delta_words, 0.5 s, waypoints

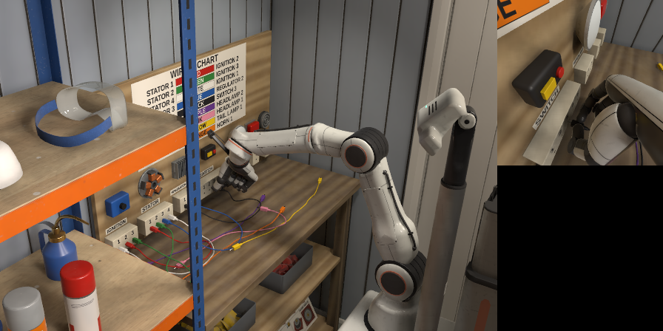R -90 962 1737, -50 86 9, 51 21 84, 0, tips 27 53 154, 28 80 157, 9 64 89, -14 61 79, -31 59 72. Base. Camera 1011, 0 45 89, 100 -1 0

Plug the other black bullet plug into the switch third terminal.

R left 4 away 3t502520489i502481488m500499501r500500500l501499501
